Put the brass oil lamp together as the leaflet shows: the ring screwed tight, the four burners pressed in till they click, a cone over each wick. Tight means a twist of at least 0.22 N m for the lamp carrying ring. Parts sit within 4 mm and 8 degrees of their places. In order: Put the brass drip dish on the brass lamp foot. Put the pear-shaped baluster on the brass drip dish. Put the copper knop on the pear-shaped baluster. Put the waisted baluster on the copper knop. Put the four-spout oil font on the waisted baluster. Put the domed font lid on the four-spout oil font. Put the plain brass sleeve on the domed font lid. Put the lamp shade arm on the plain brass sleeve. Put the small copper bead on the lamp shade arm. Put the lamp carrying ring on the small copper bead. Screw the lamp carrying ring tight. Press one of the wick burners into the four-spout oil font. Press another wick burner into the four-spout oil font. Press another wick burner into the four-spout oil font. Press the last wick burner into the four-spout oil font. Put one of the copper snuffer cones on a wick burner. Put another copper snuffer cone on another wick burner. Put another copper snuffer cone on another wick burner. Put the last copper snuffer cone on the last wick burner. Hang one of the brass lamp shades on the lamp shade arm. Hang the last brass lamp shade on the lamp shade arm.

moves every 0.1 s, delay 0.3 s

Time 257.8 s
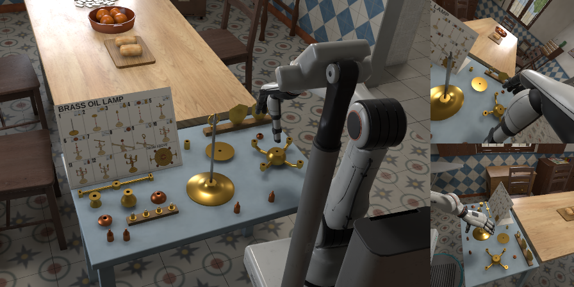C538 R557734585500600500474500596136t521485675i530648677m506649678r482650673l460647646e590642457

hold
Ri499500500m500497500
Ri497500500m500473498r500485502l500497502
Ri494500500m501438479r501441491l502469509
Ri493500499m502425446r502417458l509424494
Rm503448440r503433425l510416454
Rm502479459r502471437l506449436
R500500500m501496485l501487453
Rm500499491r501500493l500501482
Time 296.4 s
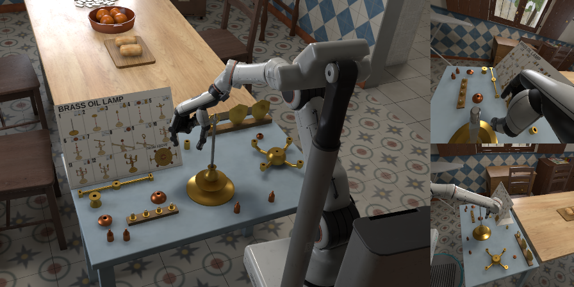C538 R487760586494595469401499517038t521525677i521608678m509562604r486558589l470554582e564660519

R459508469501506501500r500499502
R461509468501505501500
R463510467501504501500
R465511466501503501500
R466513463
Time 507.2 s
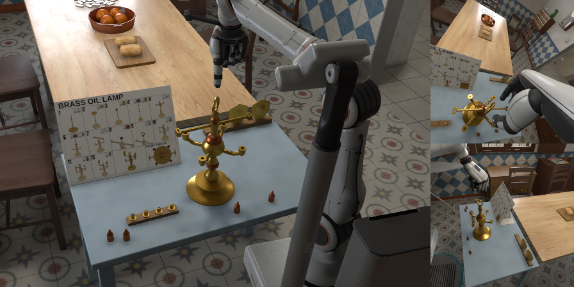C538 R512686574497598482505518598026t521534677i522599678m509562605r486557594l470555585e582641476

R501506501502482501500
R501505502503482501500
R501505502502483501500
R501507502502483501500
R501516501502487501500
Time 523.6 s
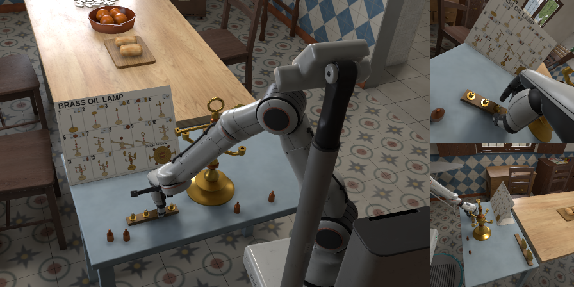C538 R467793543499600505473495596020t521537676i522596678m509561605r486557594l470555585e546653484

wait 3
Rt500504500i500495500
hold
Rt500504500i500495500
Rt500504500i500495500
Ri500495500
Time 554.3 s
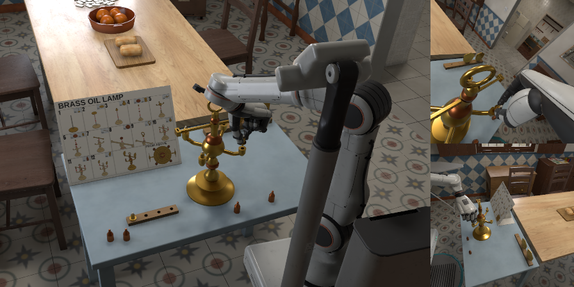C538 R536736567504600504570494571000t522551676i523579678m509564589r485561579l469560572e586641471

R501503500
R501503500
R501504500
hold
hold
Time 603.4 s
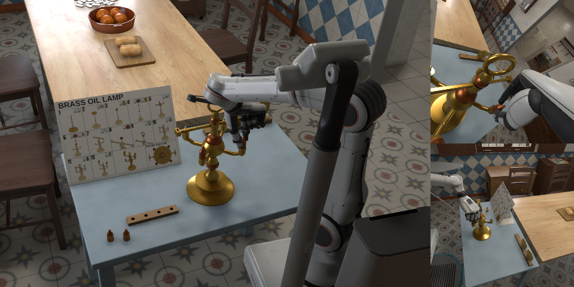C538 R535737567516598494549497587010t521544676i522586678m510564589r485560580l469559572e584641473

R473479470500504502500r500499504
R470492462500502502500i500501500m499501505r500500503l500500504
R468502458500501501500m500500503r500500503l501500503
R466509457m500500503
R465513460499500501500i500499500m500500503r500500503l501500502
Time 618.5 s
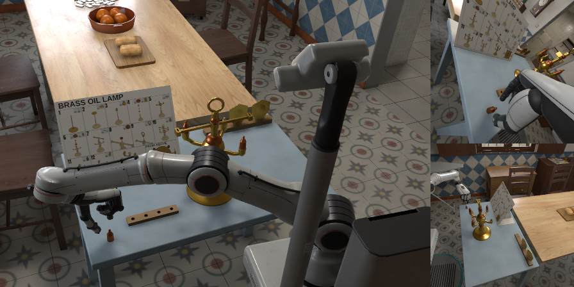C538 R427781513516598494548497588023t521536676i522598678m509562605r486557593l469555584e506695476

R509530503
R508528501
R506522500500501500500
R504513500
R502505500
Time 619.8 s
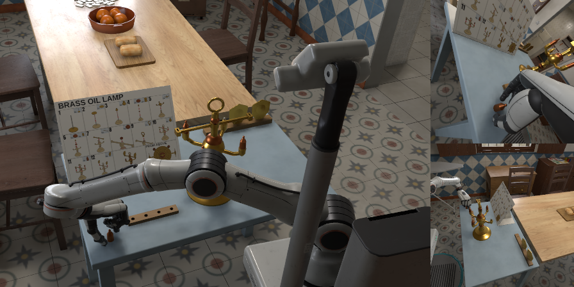C538 R431797514517598494549497587023t521536676i522598678m509562605r486557593l469555584e505698477

Rt500509500i501494500
Rt500499500i500498499
Rt501502498i501494497m500500498r500500499l501500499
Rt501506497i501490496m500499495r500500496l501501496
R501494500t501509497
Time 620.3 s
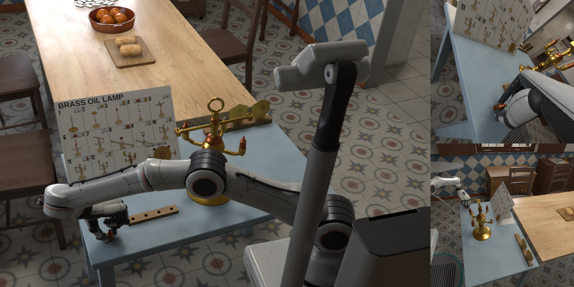C538 R431797514517598494549497587006t521547677i522585679m509562606r486557593l469555584e505698477

R501483501t501510497i501493498m500500495r500500496l501501496
R502473509m500500495r500500496l501501497
R504467521500501500500t501509498r500501496l501501497
R507467533500503500500i501492498m500500496r500501496l500501497
R509469540500503500500m500500496r500501496l500501497
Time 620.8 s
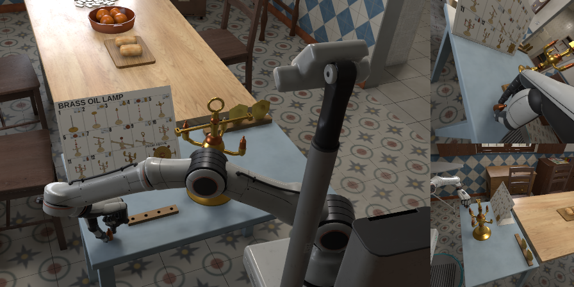C538 R431794514517598494550497587005t521546676i522583678m509562601r486557589l470557580e506697477

R511472543500503500500
R512472544500503499500m500500496r500501496l500501497
R514473543500503499500
R516474542501503500500m500501496r499502498l500501498
R519473541501503500500
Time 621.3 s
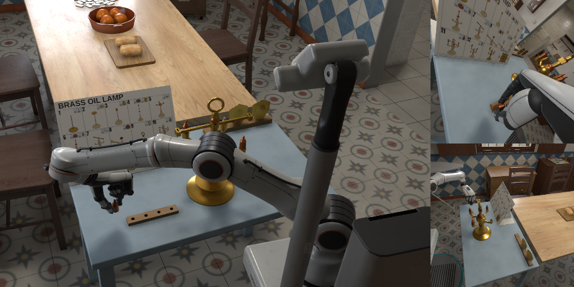C538 R435777532516598493553498585005t522546676i522584678m509562594r486558583l470558575e510690484

R521473541501503500500m500501498r499502499
R522475539501503500500
R524474539501503499500
R525474538
R527475537500502500500
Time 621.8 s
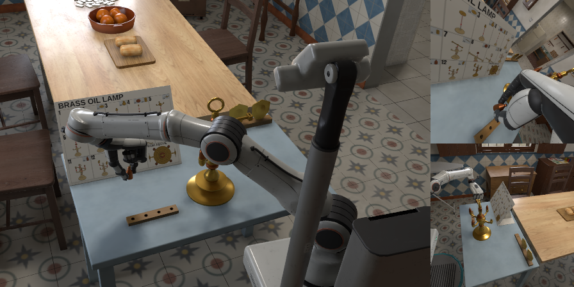C538 R444763555515598492558498581006t522547676i522584678m509563589r485560580l469560573e516684495

R529476535500503500500
R532476536501503500500
R532477534501502500500
R533477535501502499500
R534477533501502499500
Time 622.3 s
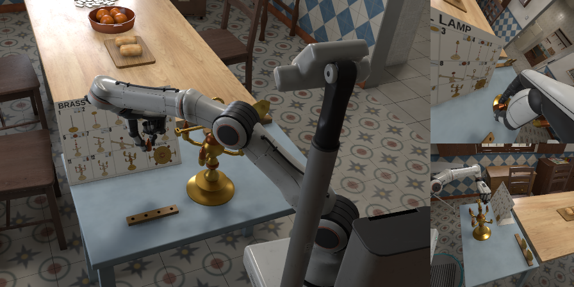C538 R459750575515598491562498579006t522547676i522584678m509564589r485561580l469560573e524678503

R536478531501502500500
R539479527500502500500
R544480524500502499500
R546482518501502500500
R548485512501502500500
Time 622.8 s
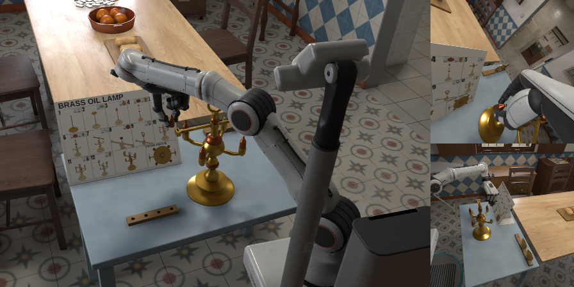C538 R477738593515598491565498576006t522547676i522584678m509564589r485561580l469560573e533672509

R551487506501502499500
R551490501500502499500
R546494497500502500500
R539499495
R526504495500501499500
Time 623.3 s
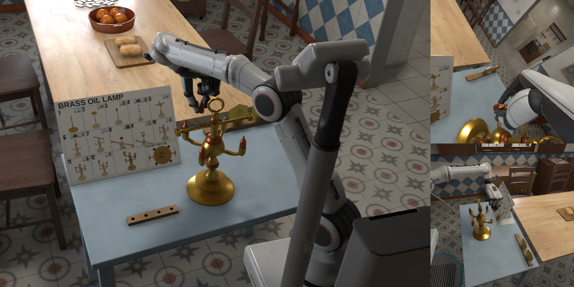C538 R503729602515598490568497574006t522547676i522584678m509564589r485561580l469560573e548660507

R513508497
R505508498
hold
R501500499
hold
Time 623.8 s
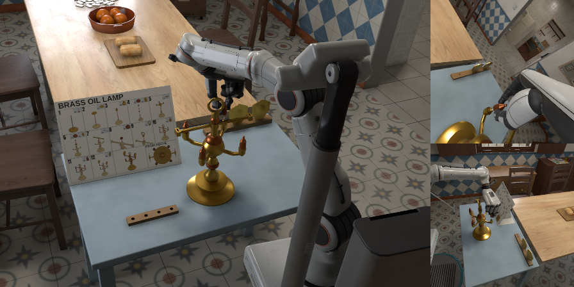C538 R521730600514598490569498572006t522547676i522584678m509564589r485561580l469560573e559652502

hold
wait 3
R501500499501500500500
R502501499
R502502499
R502503499501500500500
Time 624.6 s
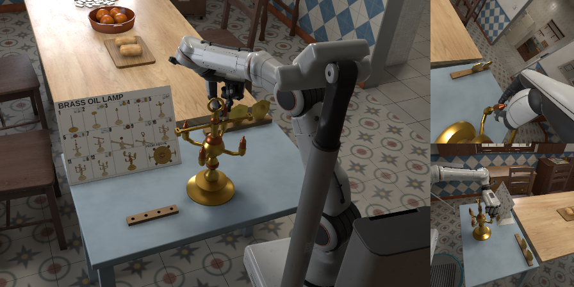C538 R521732600515598490569497572006t522547676i522584678m509564589r485561580l469560573e559653502

R502503499
R502503499
R502504499
R501505499
R501504499
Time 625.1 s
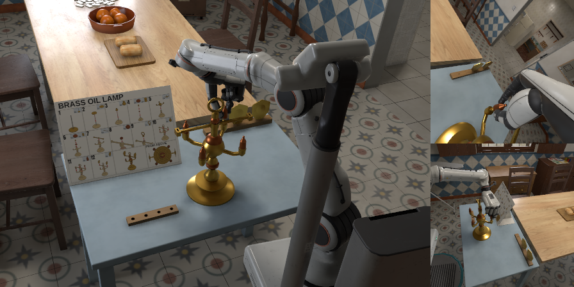C538 R521733600515598491569496572006t522547676i522584678m509564589r485561580l469560573e559652502

R501504499
R502504499
R502504499
R501503499
R501504499
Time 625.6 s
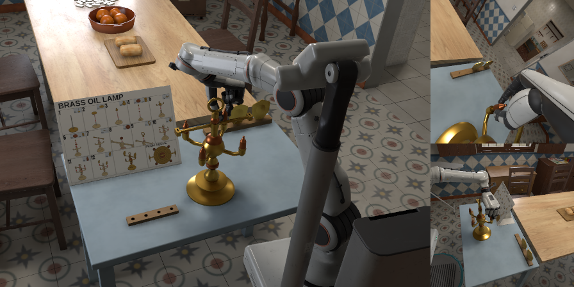C538 R521736600515598491569496572006t522547676i522584678m509564589r485561580l469560573e558653502

R501504499
R502503499
R502502499
R501501499
R501501500t499508498i501491497
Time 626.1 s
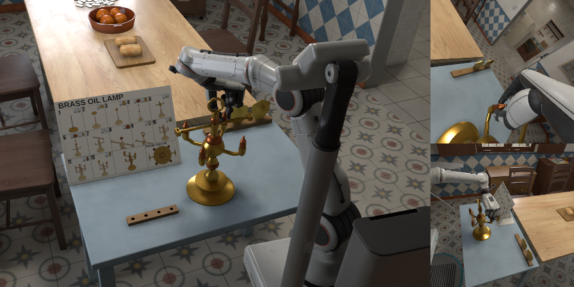C538 R521739600515598491569496572006t522547676i522584678m509564589r485561580l469560573e558653502

hold
hold
hold
R501499499t501504499i501496499
Rt501500500i500500501
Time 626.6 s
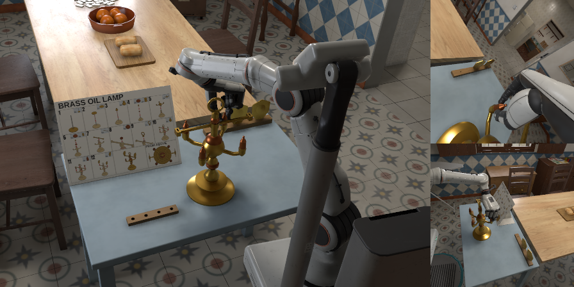C538 R521740600515598491569496572006t521546676i522584678m509564589r485561580l469560573e558653503

R501498499t500499500i500501500
R501496499t500498500i500501499
R500488500t500498500i500502499
R498478502500499501500t500497500i499503500
R496471503501495501500t500492500i499510500m500499506r500499502l501497503
R495469504501490501500t500494500r500497509l500498504
R498475507502486502500m499499511r500499507l501497508
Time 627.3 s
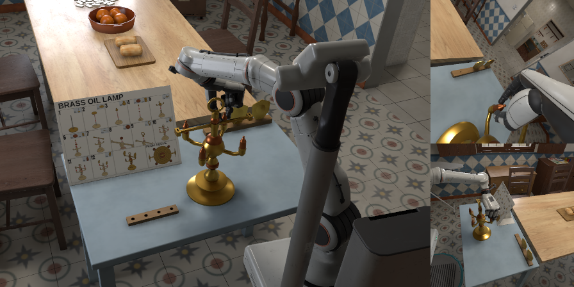C538 R521738600515598491569496572009t521544676i522586678m509564589r485561580l469560573e558653502

R502482513502484503500r500499504l501499505
R509489520502483503500m499501505r500500503
R514493527501482503500m500500503r500500503l501500502
R519497533501482503500m500500503r500500503l500500502
R524500539502482503500m500500503r500500503l500500502
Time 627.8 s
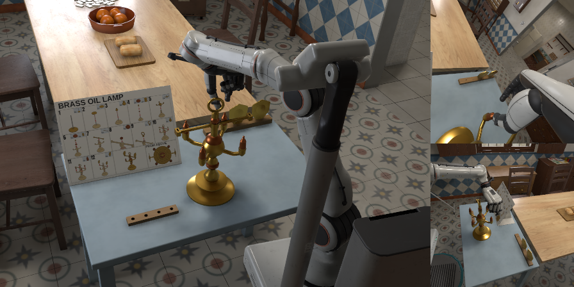C538 R519725604514599496554496584020t521537676i522596678m509562600r486559587l469556580e563650498

R526505542502482503500m500500503l500500502
R525508545502482504500r500499502l501500502
R523513546502482504500r500499502
R521517545502483504500
R518522545502483504500
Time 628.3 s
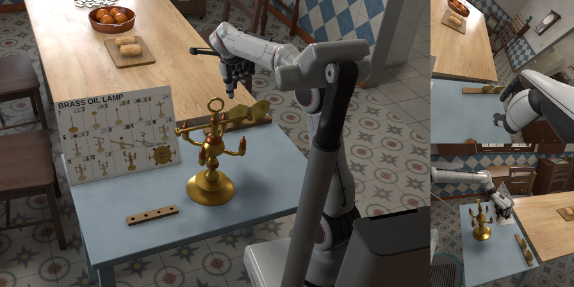C538 R529724623512599501521497598021t521537676i522597678m509562604r486558592l469556583e570649500

R515526544502484504500
R512530542502485504500
R508533539502486504500
R505536536502487504500
R503538534501489505500
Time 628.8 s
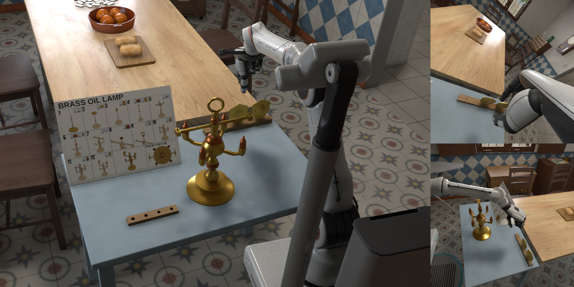C538 R539735648506600503488498599020t521537676i522597678m509561605r486557594l470556584e573656516

R502537526501492504500
R501535517501494503500
R501526508
R501517503
R500507500
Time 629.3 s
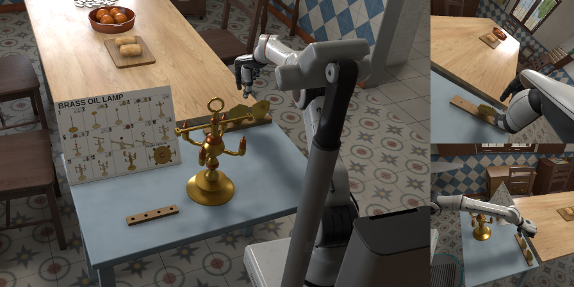C538 R541754667500600503465497594020t521537676i522597678m509561605r486557594l470556584e576672535

R500503499
hold
hold
hold
hold
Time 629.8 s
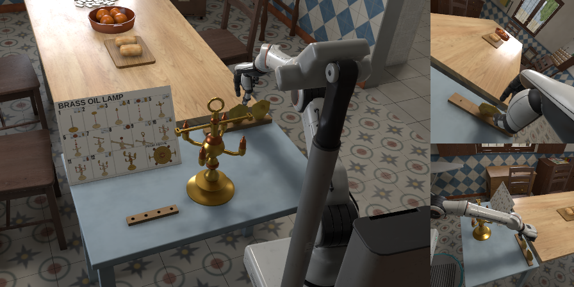C538 R541763670498600504463496593020t521537676i522597678m509561605r486557594l470556584e576676539

hold
R500499499
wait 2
R498508501500499500500
R497518503
R497524503501499500500
R498522503
R499516501
R500511500
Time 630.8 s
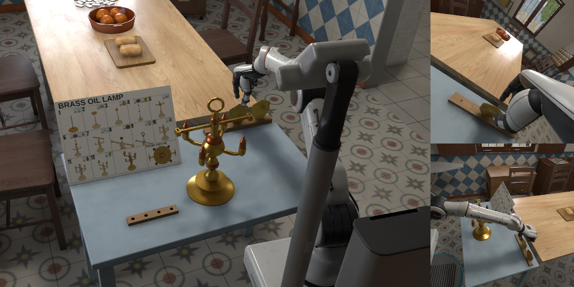C538 R540767670498600504462496592020t521537676i522597678m509561605r486557594l470556584e575678540

R500504499
hold
hold
hold
hold
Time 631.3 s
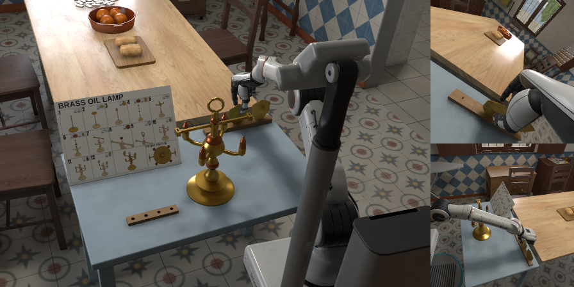C538 R540775672498600505462495592020t521537676i522597678m509561605r486557594l470556584e575682543

R501499500500499500500t501504500i500496500
R501500501
R501500501i499496500
Rt500503500i500496500
Ri500496500
Rt500503500i501495500
Rt500503500i500495500
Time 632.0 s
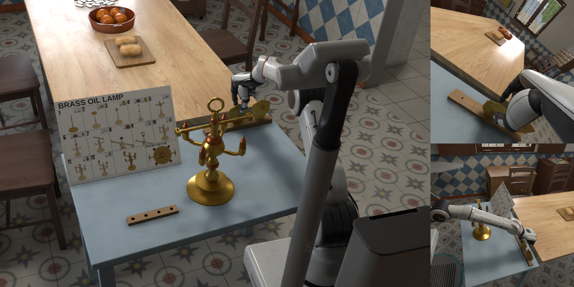C538 R540775672498600505461495592015t522541676i522593678m509561605r486557594l470556584e575682543

Ri500495500
Rt500503500i500495500
Ri501495500
Rt500503500i501495500
Rt499503500i500495500
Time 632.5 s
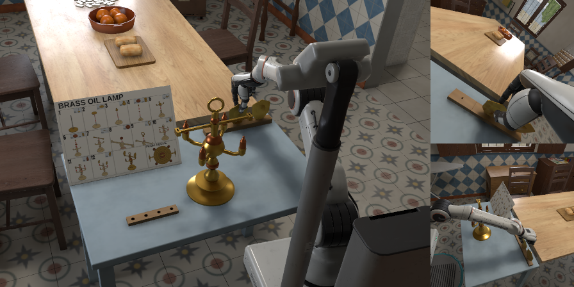C538 R540775672498600505461495592007t522545676i522586678m509562605r486557594l470556584e575682543

Rt499503500i500495500
Rt500503500i501495500
Rt500503501i501495500
Rt500503501
Rt500504500
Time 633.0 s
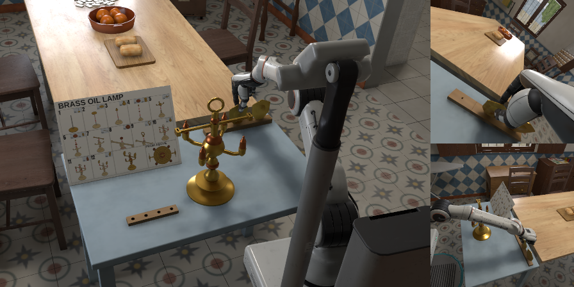C538 R540775672498600505461495592000t521549676i523578678m509562605r486557594l470556584e575682543

R501497499t500502499i500498499
R501492499t501507497i501491497m500500499r500500499l500500499
R500485499t501513496i502485495m500500495r500500496l500500496
R500479499t502518494i503482493l501501496
R500476499t502518494m500500495r500500496l501501496
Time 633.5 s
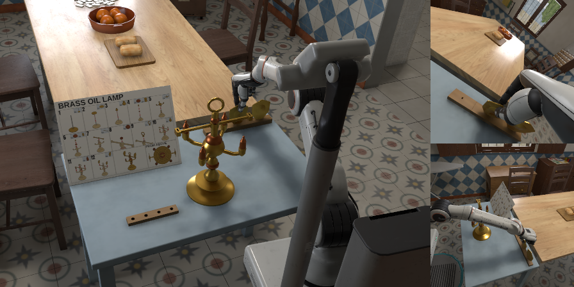C538 R540775672498600505461495592000t521553677i524575679m509562605r486557594l470556584e575682543

R501477500t502518494m500500496r500500496l501501497
R500481500m500500496r500501496l501501497
R500488499m500500496r500501496l500501497
Ri503483493m500500496r500501496l500501497
R501499499499500500500m500500496r500501496l500501497
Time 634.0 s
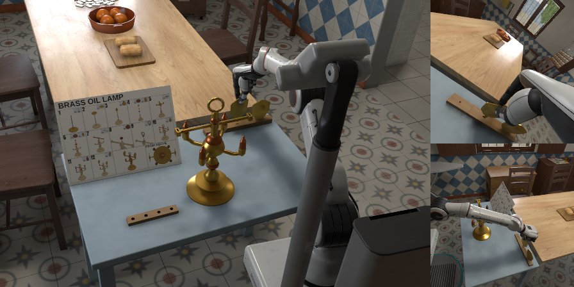C538 R540765672498600505461495592000t521554676i524572678m509562598r486557588l470557579e575679541

Rm500500496r500501496l500501497
hold
Rm500502498r499502498
hold
R501492498500501500500
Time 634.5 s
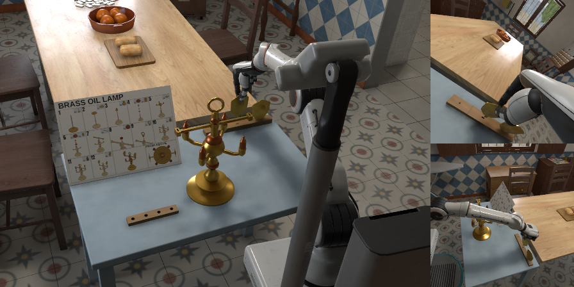C538 R540763672498600504461496592000t521554676i524572678m509562592r486559582l469559574e575679541

R502482496500503500500
R504470491499507499500
R508461484497512498500
R510455478497516498500
R510452474496518498500
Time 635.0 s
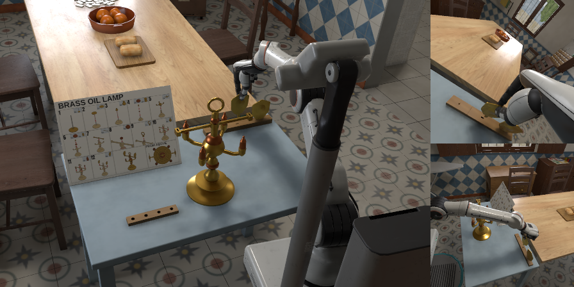C538 R540760672498600504463496593000t521554676i524572678m509564590r485560580l469559573e575677540

R508453472496518498500
R506455471496518498500
R505456469496518498500
R503457467496518498500
R501459466496518499500
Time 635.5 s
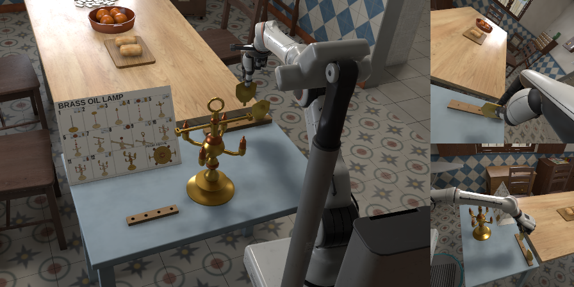C538 R544737660500600500491500600000t521554676i524572678m509564590r485560580l469559573e575663527

R500460464496518499500
R500460463496518499500
R500460463496518499500
R500459462496518499500
R500461463496518499500
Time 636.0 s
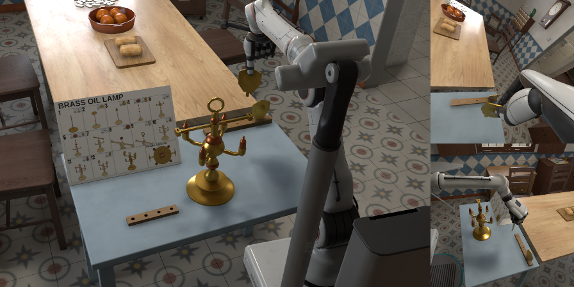C538 R545714642498600495527505596000t521554676i524572678m509564590r485560580l469559573e574654513

R500464463496518500500
R501468464496518500500
R503474465495518500500
R504482467495518501500
R506489469495518501500
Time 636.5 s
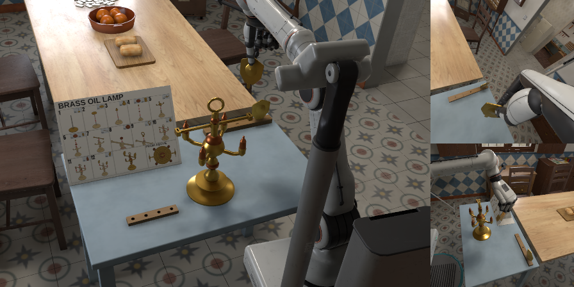C538 R544693622494600494558509581000t521554676i524572678m509564590r485560580l469559573e573649503

R507496469496518501500
R508505471496518501500
R510512472496518502500
R511518475496517502500
R511523479496515502500
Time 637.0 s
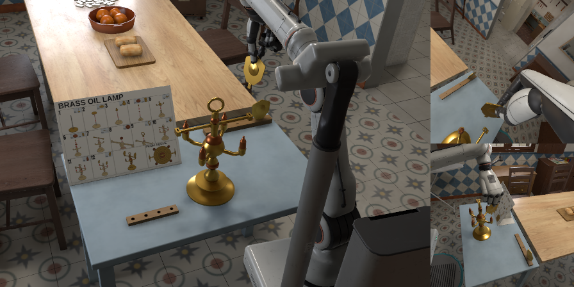C538 R545684604488599492582514556000t521554676i524572678m509564590r485560580l469559573e573647498

R508523485497511501500
R505519492498505500500
R502511497
hold
hold
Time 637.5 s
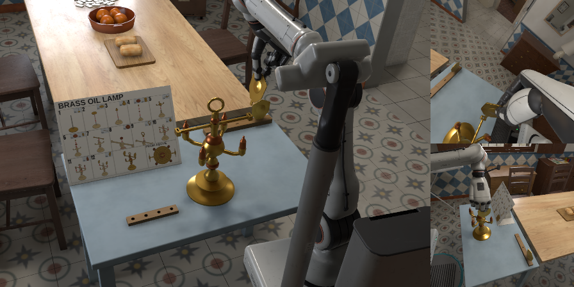C538 R549695592481598493594520529000t521554676i524572678m509564590r485560580l469559573e576645491

hold
hold
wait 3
R501500499500501501500
R501502499499501501500
R501504499
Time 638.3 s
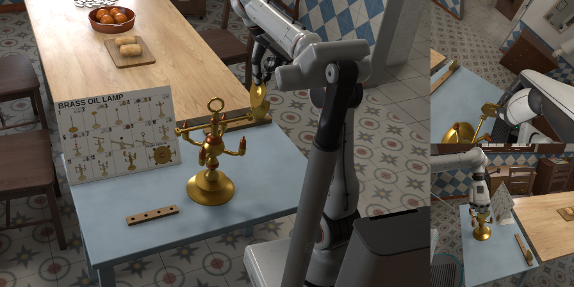C538 R549698592482598492594520528000t521554676i524572678m509564590r485560580l469559573e576645491

R501505499499500501500
R501504498499501501500
R501503499499501501500
R501503499
R501503499
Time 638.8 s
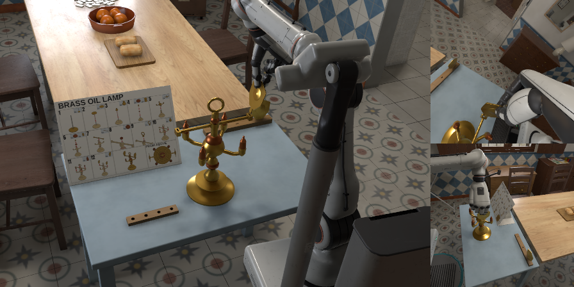C538 R549700591480598491594522527000t521554676i524572678m509564590r485560580l469559573e576645492

hold
R501501499
R501501499
R501501499
R501501499
